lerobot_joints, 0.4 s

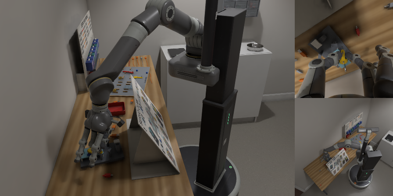R joints -87 56 -3 70 -14 55 -32, 139 717 948, 5 12 -99, -21 97 11, 9, tips 0 -17 175, 30 100 173, 0 15 178, -30 108 170. Torso joints 850. Base. Camera -486 1220 1611, 52 -70 -50, -81 -58 -4
{"j1.pos": -86.6, "j2.pos": 56.0, "j3.pos": -3.4, "j4.pos": 69.8, "j5.pos": -13.8, "j6.pos": 54.7, "j7.pos": -31.9, "grip.pos": 6, "thumb_x.pos": 0.0, "thumb_y.pos": -17.0, "thumb_z.pos": 175.3, "index_x.pos": 30.3, "index_y.pos": 100.5, "index_z.pos": 173.5, "middle_x.pos": 0.0, "middle_y.pos": 15.4, "middle_z.pos": 177.8, "ring_x.pos": -30.3, "ring_y.pos": 108.0, "ring_z.pos": 170.3, "t1.pos": 850.4, "forward.pos": 0.0, "left.pos": 0.0, "turn_left.pos": 0.0}

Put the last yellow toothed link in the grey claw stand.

{"j1.pos": -89.2, "j2.pos": 48.7, "j3.pos": -10.5, "j4.pos": 80.3, "j5.pos": -8.6, "j6.pos": 53.6, "j7.pos": -16.7, "grip.pos": 9, "thumb_x.pos": 0.0, "thumb_y.pos": -19.2, "thumb_z.pos": 175.3, "index_x.pos": 30.3, "index_y.pos": 122.2, "index_z.pos": 159.4, "middle_x.pos": 0.0, "middle_y.pos": 17.9, "middle_z.pos": 178.1, "ring_x.pos": -30.3, "ring_y.pos": 122.7, "ring_z.pos": 158.1, "t1.pos": 849.1, "forward.pos": 0.0, "left.pos": 0.0, "turn_left.pos": 0.0}
